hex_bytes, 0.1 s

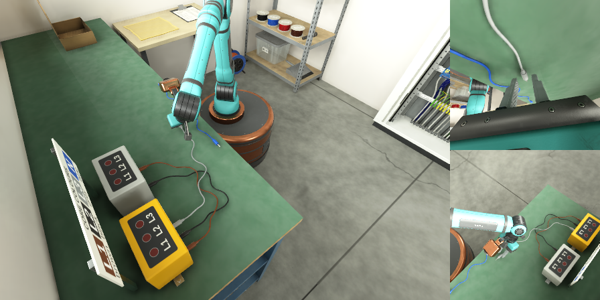R -195 662 704, -28 81 51, -87 0 -49, 28. Camera 695, -1 77 64, 100 1 0

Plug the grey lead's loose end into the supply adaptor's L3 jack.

7FF805818800800800BE3
